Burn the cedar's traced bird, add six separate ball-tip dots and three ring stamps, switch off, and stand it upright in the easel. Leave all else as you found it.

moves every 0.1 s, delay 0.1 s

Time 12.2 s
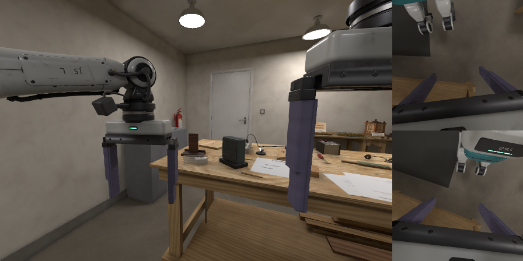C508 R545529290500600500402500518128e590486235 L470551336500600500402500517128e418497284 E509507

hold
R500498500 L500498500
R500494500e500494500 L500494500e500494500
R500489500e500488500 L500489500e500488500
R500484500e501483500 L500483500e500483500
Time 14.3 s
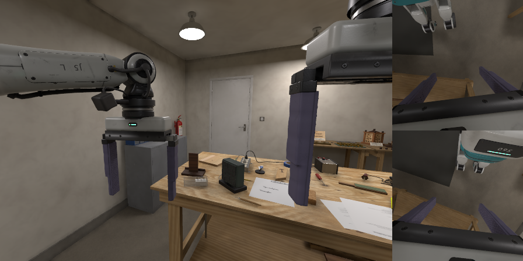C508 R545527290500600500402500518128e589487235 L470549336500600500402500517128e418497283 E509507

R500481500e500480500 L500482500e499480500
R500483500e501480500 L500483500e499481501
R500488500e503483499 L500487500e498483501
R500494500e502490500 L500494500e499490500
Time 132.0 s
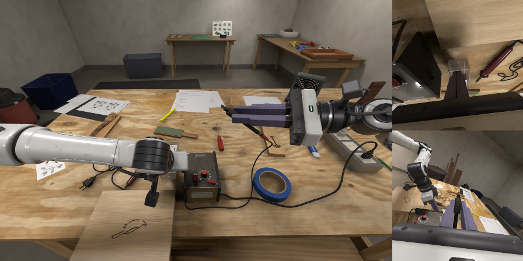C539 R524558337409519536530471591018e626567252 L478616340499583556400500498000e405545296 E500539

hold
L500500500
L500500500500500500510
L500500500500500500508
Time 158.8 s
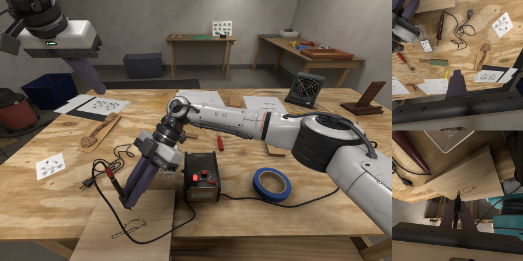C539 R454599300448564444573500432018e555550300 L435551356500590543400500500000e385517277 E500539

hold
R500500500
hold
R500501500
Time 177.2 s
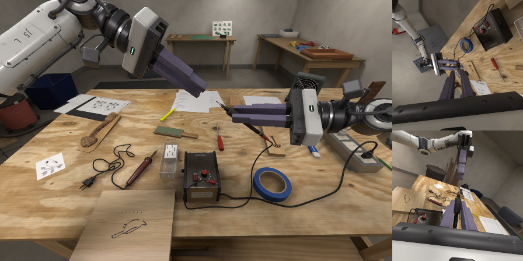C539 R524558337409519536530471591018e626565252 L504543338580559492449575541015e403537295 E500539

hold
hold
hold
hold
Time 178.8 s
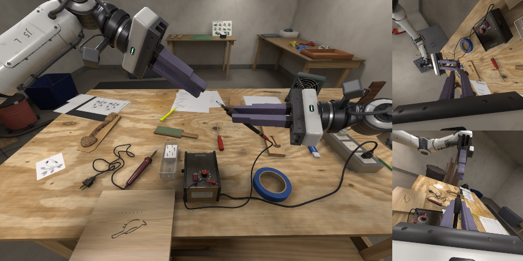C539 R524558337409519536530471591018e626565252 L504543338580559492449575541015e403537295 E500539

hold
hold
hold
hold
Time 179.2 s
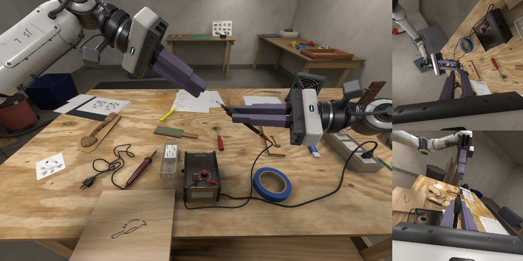C539 R524558337409519536530471591018e626565252 L504543338580559492449575541015e403537295 E500539

hold
hold
hold
hold
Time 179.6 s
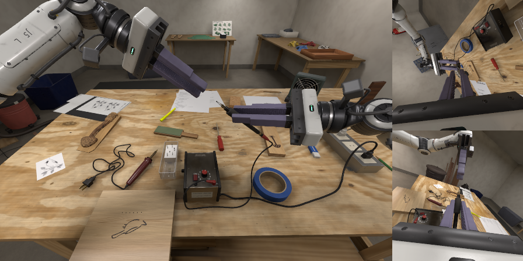C539 R524558337409519536530471591018e626565252 L504543338580559492449575541015e403537295 E500539

hold
hold
hold
hold
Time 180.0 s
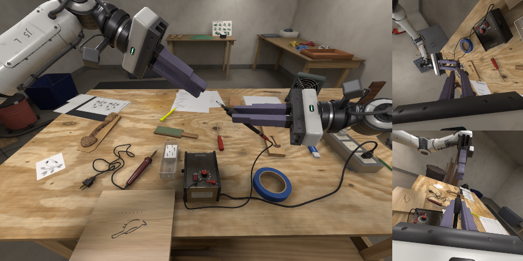C539 R524558337409519536530471591018e626565252 L504543338580559492449575541015e403537295 E500539

hold
hold
hold
hold
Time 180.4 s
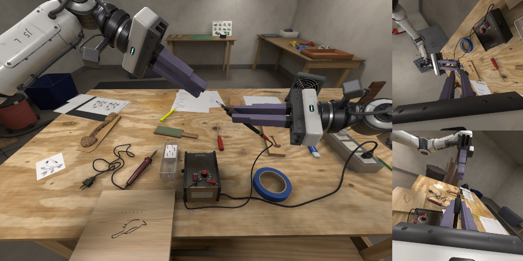C539 R524558337409519536530471591018e626565252 L504543338580559492449575541015e403537295 E500539

hold
hold
hold
hold
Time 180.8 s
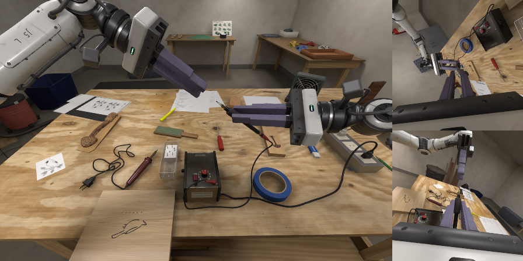C539 R524558337409519536530471591018e626565252 L504543338580559492449575541015e403537295 E500539

hold
hold
hold
hold
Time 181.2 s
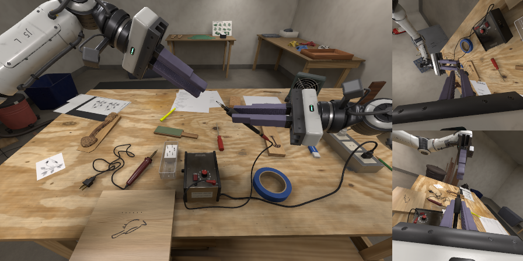C539 R524558337409519536530471591018e626565252 L504543338580559492449575541015e403537295 E500539

hold
hold
hold
hold
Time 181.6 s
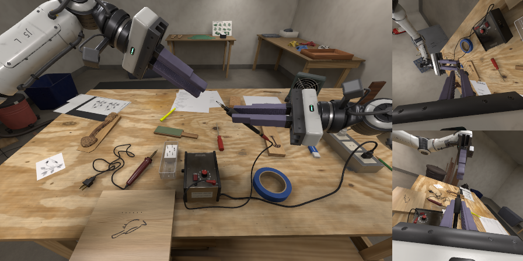C539 R524558337409519536530471591018e626565252 L504543338580559492449575541015e403537295 E500539

hold
hold
hold
hold
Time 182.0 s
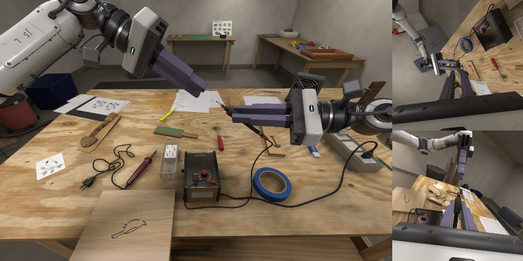C539 R524558337409519536530471591018e626565252 L504543338580559492449575541015e403537295 E500539

hold
hold
hold
hold
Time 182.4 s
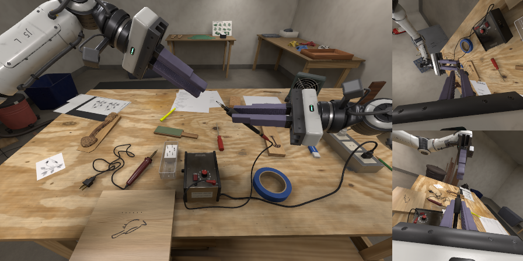C539 R524558337409519536530471591018e626565252 L504543338580559492449575541015e403537295 E500539

hold
hold
hold
hold
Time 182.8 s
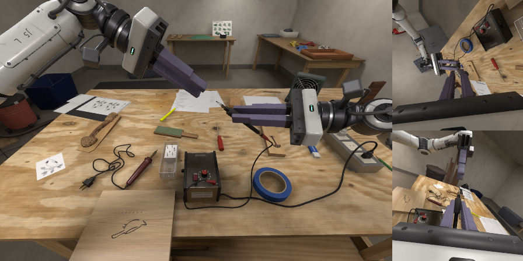C539 R524558337409519536530471591018e626565252 L504543338580559492449575541015e403537295 E500539

hold
hold
hold
hold
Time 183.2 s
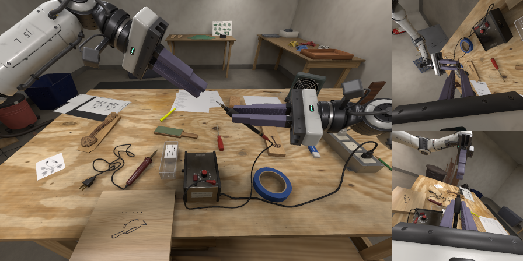C539 R524558337409519536530471591018e626565252 L504543338580559492449575541015e403537295 E500539

hold
hold
hold
hold
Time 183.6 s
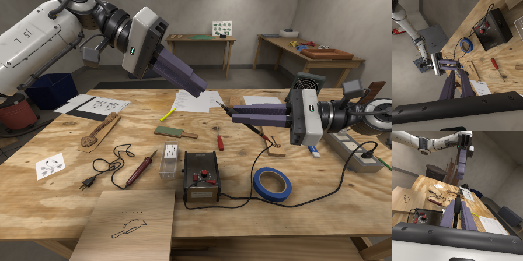C539 R524558337409519536530471591018e626565252 L504543338580559492449575541015e403537295 E500539

hold
hold
hold
hold
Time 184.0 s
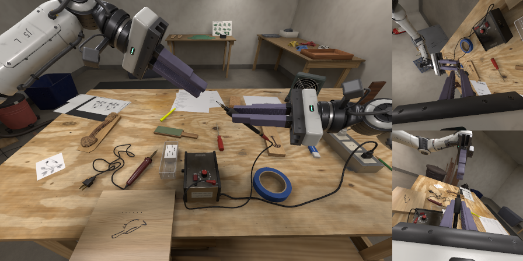C539 R524558337409519536530471591018e626565252 L504543338580559492449575541015e403537295 E500539

hold
hold
hold
hold
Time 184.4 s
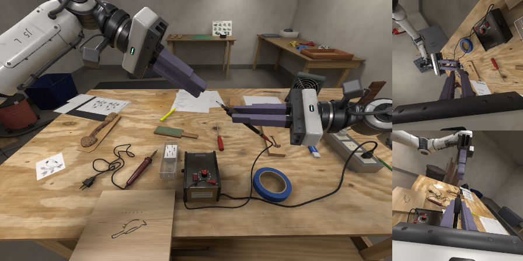C539 R524558337409519536530471591018e626565252 L504543338580559492449575541015e403537295 E500539

hold
hold
hold
hold
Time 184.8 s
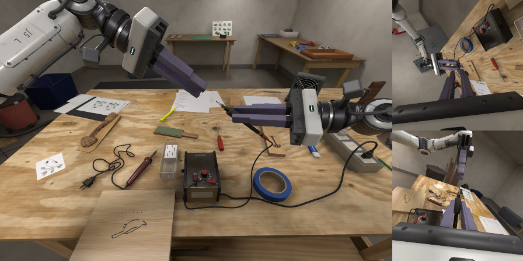C539 R524558337409519536530471591018e626565252 L504543338580559492449575541015e403537295 E500539

hold
hold
hold
hold
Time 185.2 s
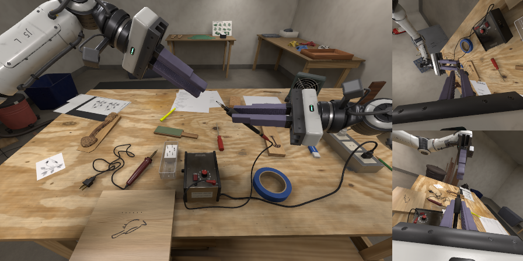C539 R524558337409519536530471591018e626565252 L504543338580559492449575541015e403537295 E500539

hold
hold
hold
hold
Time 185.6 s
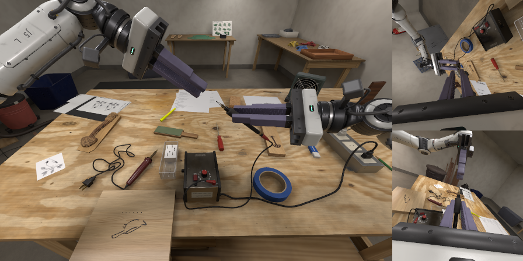C539 R524558337409519536530471591018e626565252 L504543338580559492449575541015e403537295 E500539

hold
hold
L507506500
L514512501
